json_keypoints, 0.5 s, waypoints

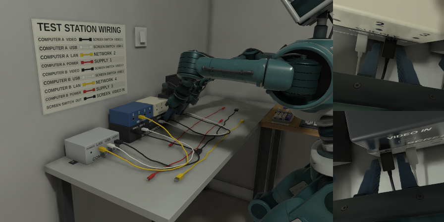R 608 -124 53, 51 1 -86, 1 -100 0, 29. L 606 -1 54, 50 -4 -86, -1 -100 4, 29. Base. Camera -21 1003 420, 52 -81 -27, -84 -54 1
{"right": {"points": [546.8, -125.1, 155.7, 607.8, -99.7, 52.6, 608.4, -148.4, 52.5]}, "left": {"points": [545.4, 3.4, 157.9, 605.4, -25.7, 55.2, 605.7, 23.0, 53.2]}, "base": [0.0, 0.0, 0.000]}

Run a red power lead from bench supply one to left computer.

{"right": {"points": [512.8, -163.3, 194.6, 575.9, -152.8, 91.2, 569.6, -191.8, 90.9]}, "left": {"points": [515.5, -0.7, 187.9, 579.1, -11.1, 84.7, 570.5, 28.5, 83.3]}, "base": [0.1, 0.3, 0.000]}
